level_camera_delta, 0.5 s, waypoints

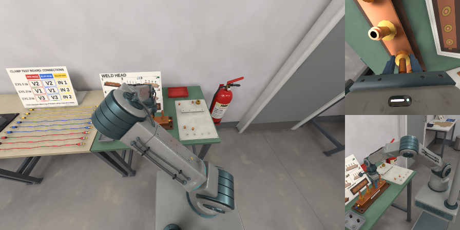R -139 604 491, 0 100 0, 28 0 96, 38. Base. Head -2 50. Camera 677, 0 76 65, 100 0 0

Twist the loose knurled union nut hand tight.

R500499500501476500515 B500500500 E501500
